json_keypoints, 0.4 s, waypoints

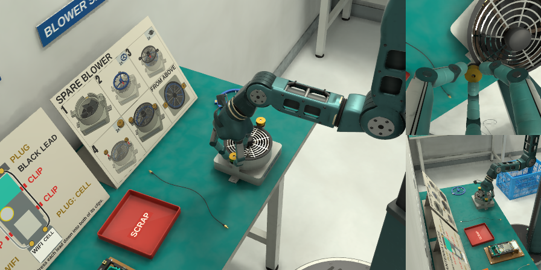R 344 181 92, 0 0 -100, -74 -67 0, 22, tips 0 -19 152, 16 9 153, -17 10 153. Camera -400 712 1076, 61 -36 -70, -57 -82 -7
{"arm": {"points": [343.3, 180.2, 211.7, 359.1, 194.7, 91.8, 328.3, 166.5, 91.7], "thumb": [0.0, -18.9, 152.5], "index": [16.3, 9.4, 152.8], "middle": [-17.2, 9.9, 152.8]}}

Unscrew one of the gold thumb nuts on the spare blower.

{"arm": {"points": [343.1, 180.3, 211.3, 351.7, 190.4, 91.3, 335.2, 170.7, 91.2], "thumb": [0.0, -11.5, 148.2], "index": [5.6, 3.1, 146.7], "middle": [-3.7, 2.2, 145.8]}}
